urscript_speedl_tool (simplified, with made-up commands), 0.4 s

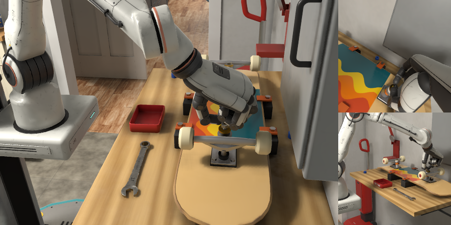R 110 441 702, 3 98 20, 100 -2 -6, 2, tips 25 50 154, 26 82 157, 9 64 89, -14 61 80, -31 60 72. Base. Camera 573, -2 50 87, 100 4 0

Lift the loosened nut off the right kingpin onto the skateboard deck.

speedl(in_tool([0.001, -0.002, -0.012, -0.01, 0.00, -0.83]), a=5)
rq_move(255)
set_thumb([0.000, 0.000, 0.000])
set_index([0.000, 0.000, 0.000])
set_middle([0.000, 0.000, 0.000])
set_ring([0.000, 0.000, 0.000])
set_little([0.000, 0.000, 0.000])
set_base([0.000, 0.000, 0.000])
